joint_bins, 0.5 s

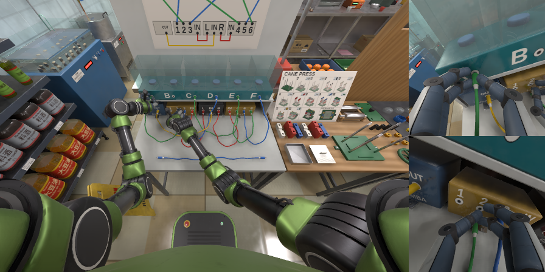R joints -36 28 76 11 -47 72, 724 177 877, 93 4 -37, 19 -90 39, 0, tips 0 1 144, 12 19 147, -12 6 143. L joints 18 22 106 48 -90 41, 726 302 992, 94 0 -35, -15 -91 -39, 7, tips 0 8 144, 12 -20 147, -12 -13 146. Torso joints 508. Base. Head 0 55. Camera 105 2 1503, 57 0 -82, 0 -100 0

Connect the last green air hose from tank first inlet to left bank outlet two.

128 127 130 127 127 128 0 128 128 128 128 128 128 128 128 128 130 121 132 132 135 121 28 128 140 132 128 128 128 128 109 136 128 128 128 128 128 128
